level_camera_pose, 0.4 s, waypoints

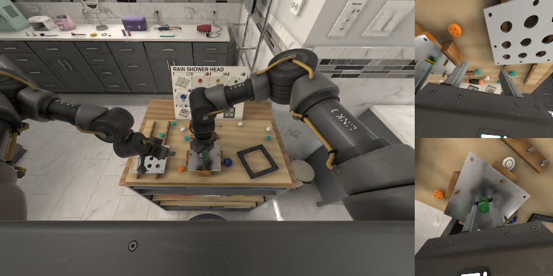R -14 563 319, 0 100 0, 71 0 70, 24. L -189 548 322, 23 87 42, -89 2 45, 72. Base. Head 0 54. Camera 648, 0 81 58, 100 0 0
R497641330500600500571500570024 L453637331523587542411502545072 B500500500 E500500

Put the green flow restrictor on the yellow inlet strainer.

R497642330500600500571500570021 L443640330550581531443503582072
